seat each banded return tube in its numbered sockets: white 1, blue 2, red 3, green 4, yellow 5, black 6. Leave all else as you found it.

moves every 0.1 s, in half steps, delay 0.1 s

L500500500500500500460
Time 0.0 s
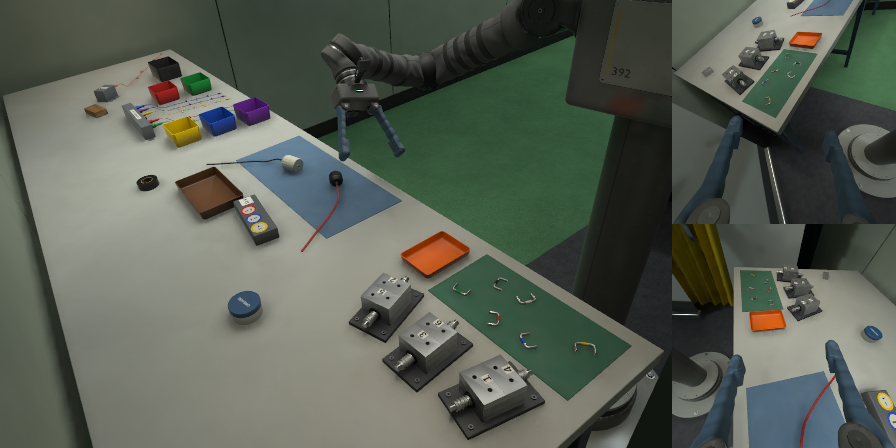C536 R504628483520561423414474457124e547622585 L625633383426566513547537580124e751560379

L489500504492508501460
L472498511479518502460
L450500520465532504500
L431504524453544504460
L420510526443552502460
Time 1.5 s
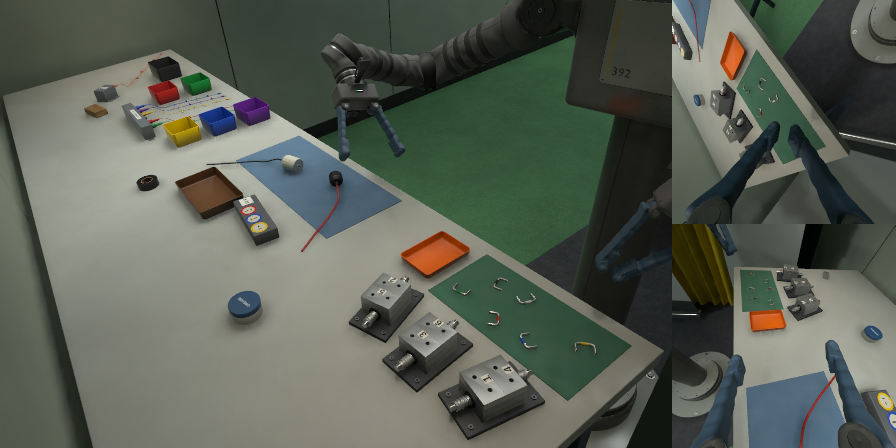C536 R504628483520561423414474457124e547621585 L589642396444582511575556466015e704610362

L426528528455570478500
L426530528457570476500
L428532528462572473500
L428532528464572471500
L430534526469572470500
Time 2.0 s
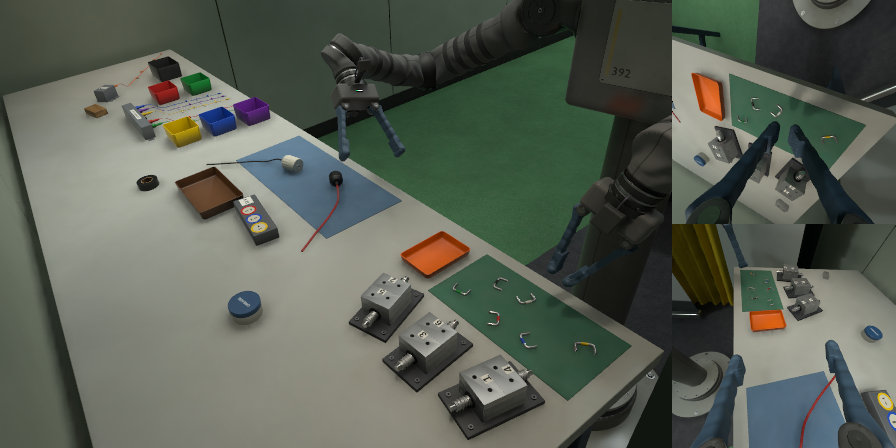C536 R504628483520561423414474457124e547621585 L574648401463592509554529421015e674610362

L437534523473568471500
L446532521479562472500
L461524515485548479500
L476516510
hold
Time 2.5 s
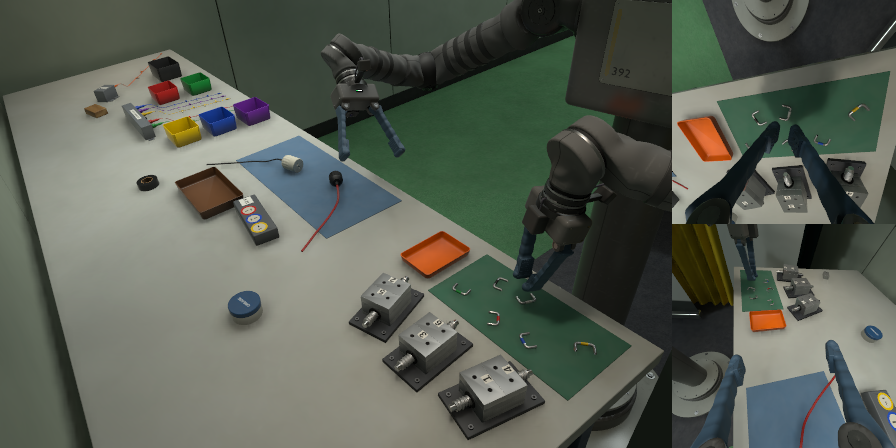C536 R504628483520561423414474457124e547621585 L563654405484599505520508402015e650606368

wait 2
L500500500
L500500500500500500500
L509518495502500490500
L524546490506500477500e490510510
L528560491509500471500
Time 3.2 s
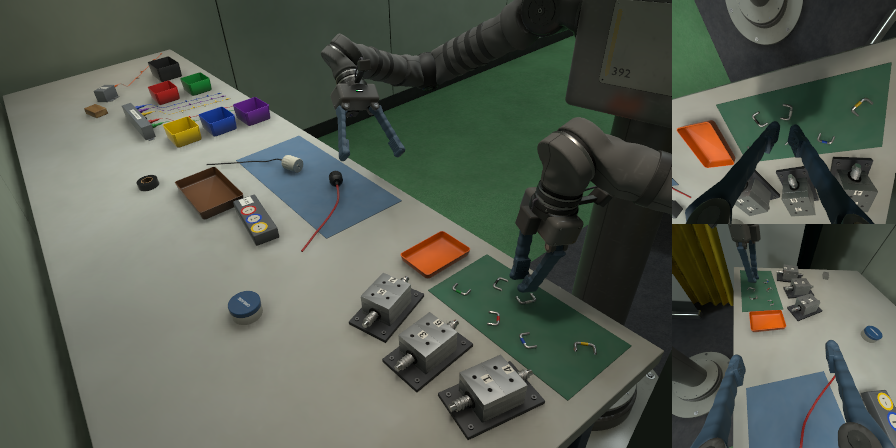C536 R504628483520561423414474457124e547622585 L562655405486599505517507402015e647606370

L521556494
L512540500
L506528501
L502518502
hold
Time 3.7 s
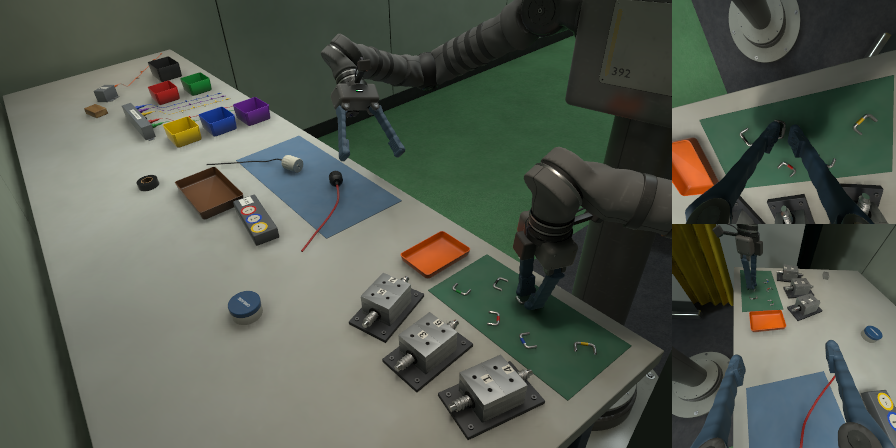C536 R504628483520561423414474457124e547622585 L566664404498600509518509402015e646609372

hold
hold
L500504500500498500500
hold
L499504506
L498504510498498500500
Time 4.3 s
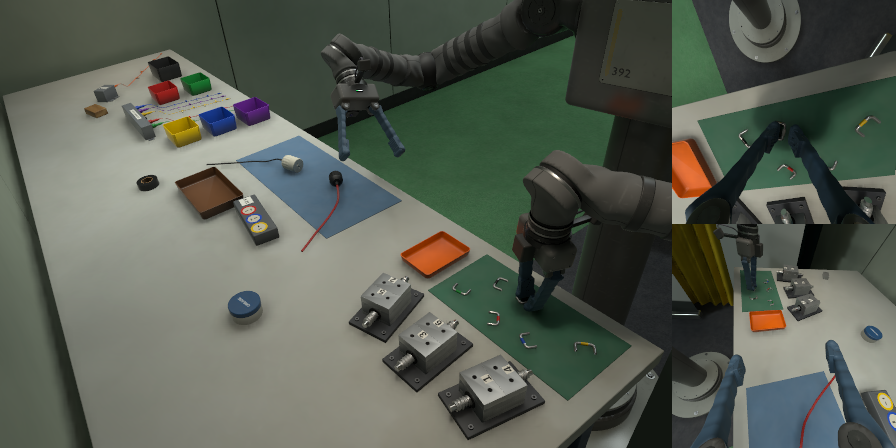C536 R504628483520561423414474457124e547622585 L566665405498600509518509402014e646609372

L498504514494498499500
L497504516490500498500
L497504516486500498500
L498504514484500497496
L498502514
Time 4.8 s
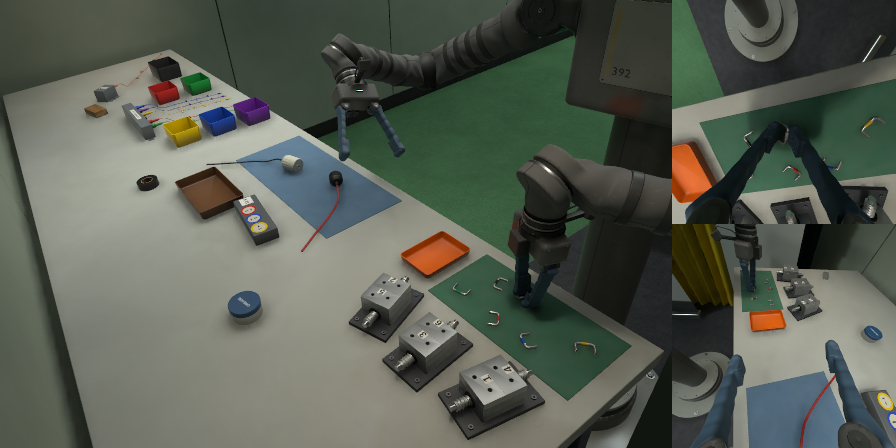C536 R504628483520561423414474457124e547622585 L565665407499600504519504402015e643608373

L498500514
L498496512
L496494509
hold
hold
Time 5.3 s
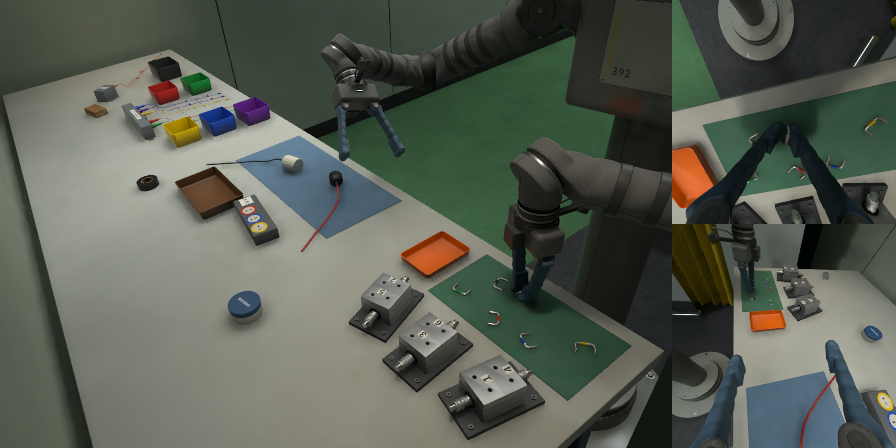C536 R504628483520561423414474457124e547622585 L565665409500600500519500402011e641607374

hold
L500500500500500500490
hold
hold
hold
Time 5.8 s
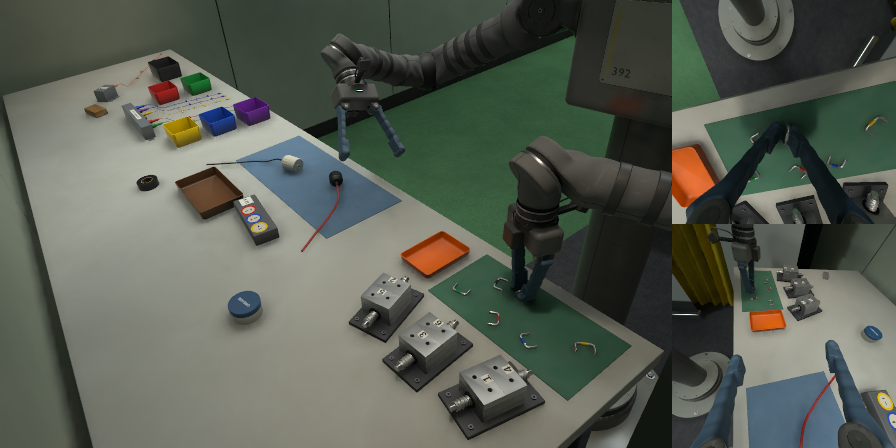C536 R504628483520561423414474457124e547622585 L565665410500600500519500402002e640607374

hold
hold
L500500500500508500500
L500500500500546500500
L500500500500582500500e502524511
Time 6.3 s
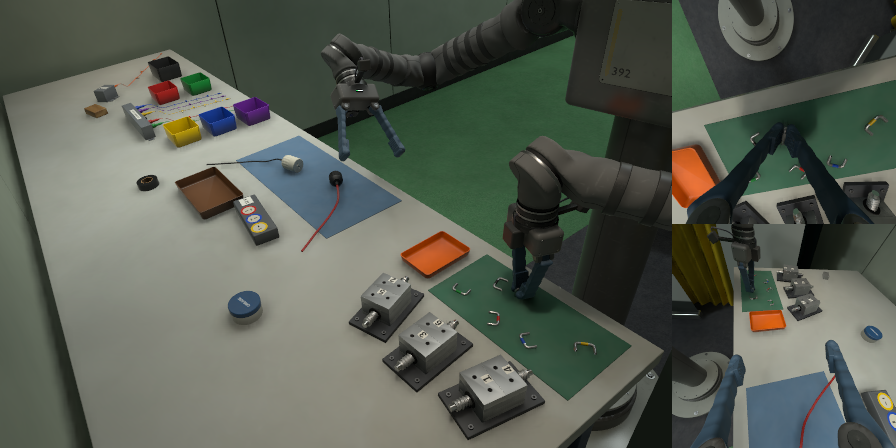C536 R504628483520561423414474457124e547622585 L565665410500600500514500401001e640607375

L500500500500580500500
hold
hold
hold
hold
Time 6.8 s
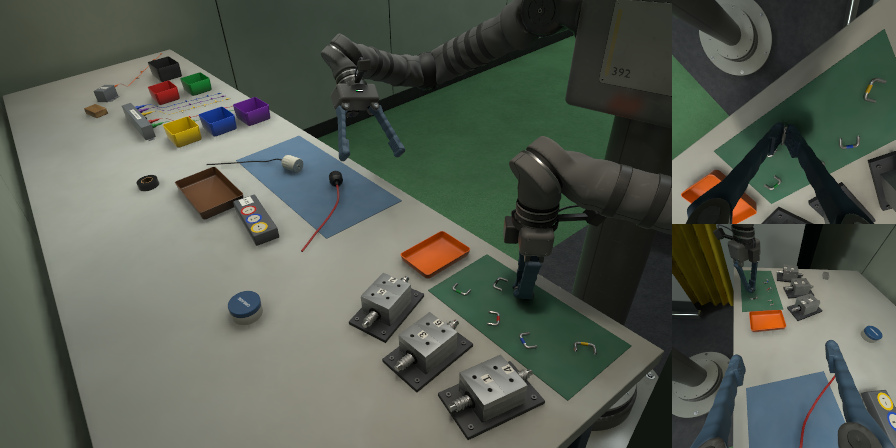C536 R504628483520561423414474457124e547622585 L565665410500600500479500402001e641610376

hold
L500500500500500500537
hold
hold
hold
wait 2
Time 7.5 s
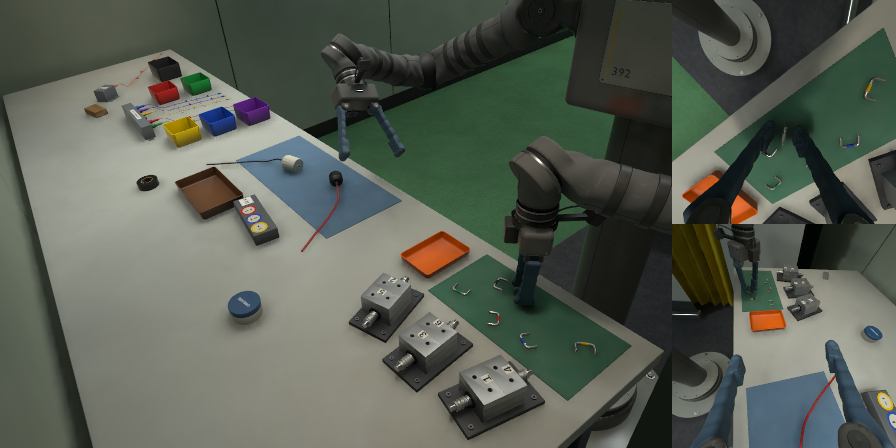C536 R504628483520561423414474457124e547622585 L565665410500600500479500402043e641610376

L500500500498508500500
L500498498493542495500
L501498496487582492500
L501496496482616489500e476506520
L501496494478634486500e480514523
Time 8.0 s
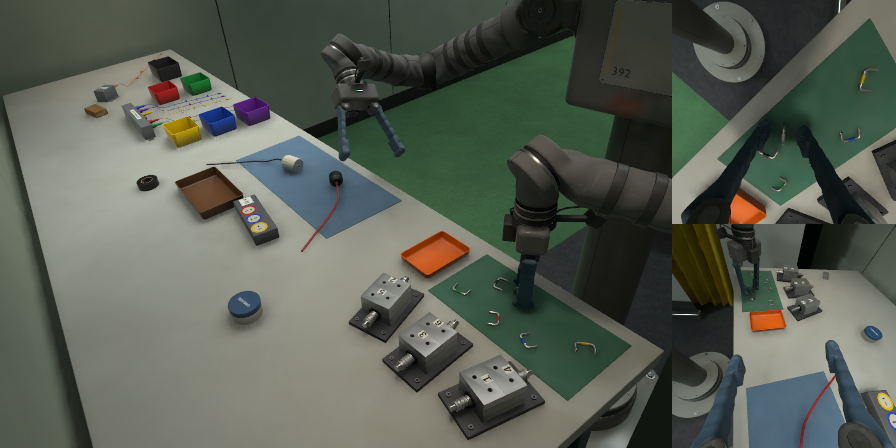C536 R504628483520561423414474457124e547622585 L565665409501600497462498407043e639610377

L499494494476640486500e484522524
L497494493476640486500e492526523
L497496493478632486500e499530518
L497496495480618488500e506530513
L498496498484594489500e507516505
